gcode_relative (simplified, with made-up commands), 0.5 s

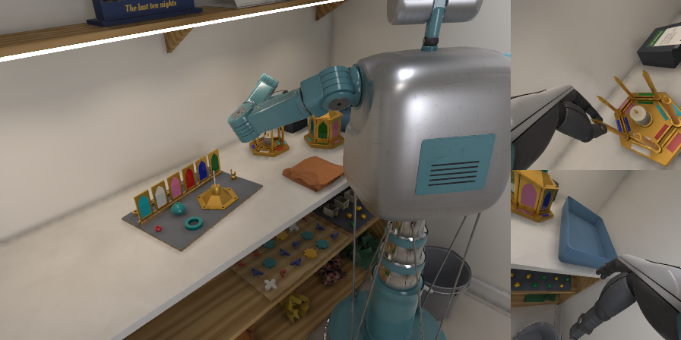R 399 -253 142, 0 0 -100, 100 0 0, 96, tips 15 -12 123, 21 106 124, 4 106 125. L 546 428 144, 2 3 -100, -88 -47 -4, 0, tips 16 -36 124, 16 -56 126, 7 -45 63. Base. Camera -878 512 733, 87 -4 -50, -8 -100 -6

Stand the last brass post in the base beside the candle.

T2 G91 G1 X0.0 Y1.2 Z-2.6
